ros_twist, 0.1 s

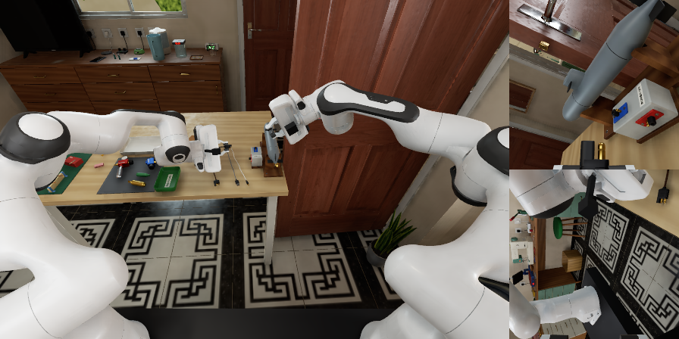R 632 -61 294, -20 86 -48, 20 -44 -88, 30. L 735 128 150, 40 -91 -12, -46 -8 -88, 16. Camera -81 0 742, 75 0 -66, 0 -100 0

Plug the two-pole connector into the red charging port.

right_twist: {linear: {x: -0.002, y: -0.006, z: 0.000}, angular: {x: 0.00, y: 0.00, z: 0.00}}
right_gripper: {position: 0.030}
left_twist: {linear: {x: 0.051, y: -0.063, z: -0.058}, angular: {x: 0.23, y: 0.95, z: 0.13}}
left_gripper: {position: 0.000}
